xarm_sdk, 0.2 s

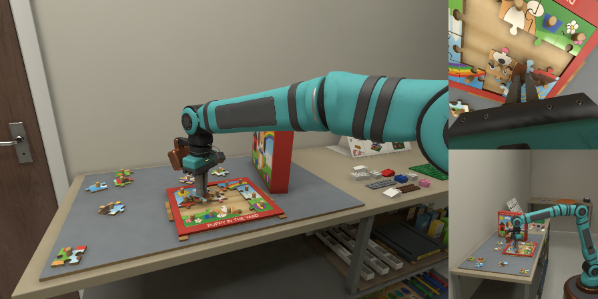R 593 496 46, 0 0 -100, -83 55 0, 10. Camera -70 429 400, 95 0 -31, 0 -100 1
arm.set_servo_cartesian([592.9, 496.2, 46.3, -179.9, -0.2, -123.7])
arm.set_gripper_position(80)

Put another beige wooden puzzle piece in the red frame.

arm.set_servo_cartesian([592.2, 496.4, 44.7, -179.9, -0.2, -123.7])
arm.set_gripper_position(4)
